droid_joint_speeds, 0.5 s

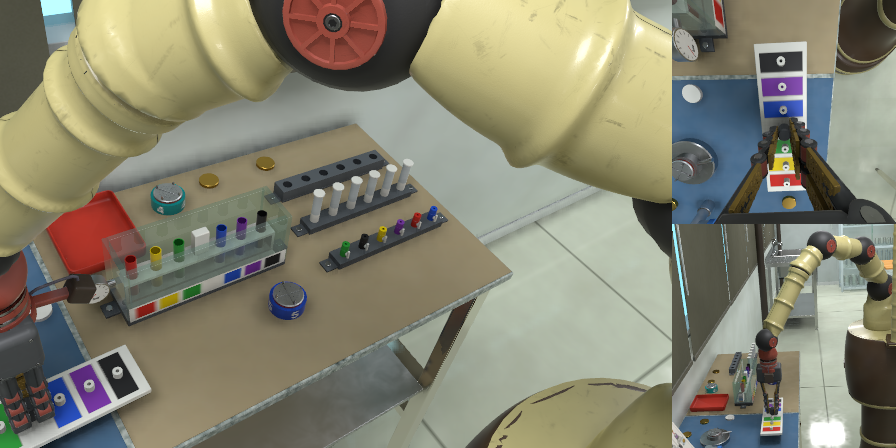R joints -50 37 30 75 0 38 -51, 445 502 76, 0 0 -100, -98 -19 0, 18. Torso joints 262. Camera 0 447 782, 59 -41 -69, -43 -89 16

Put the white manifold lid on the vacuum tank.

[0.19, -0.27, -0.05, 0.15, 0.00, 0.17, -0.19, 0.93, 0.000]
